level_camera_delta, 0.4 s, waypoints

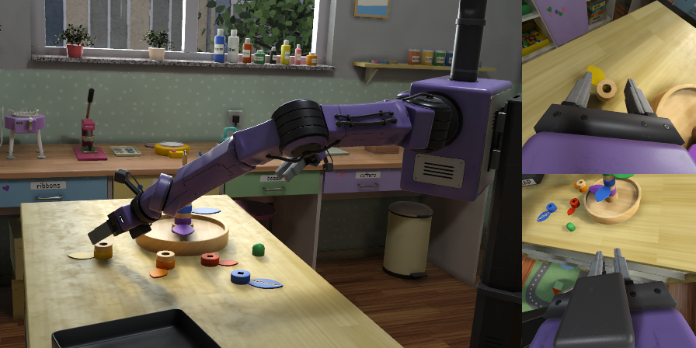R 87 402 1723, -62 58 -53, -65 0 76, 20. L -323 485 1396, -72 57 40, 48 0 88, 60. Camera 543, 1 23 97, 100 -6 0

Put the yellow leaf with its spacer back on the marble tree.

R500500500 L495536501500500500500
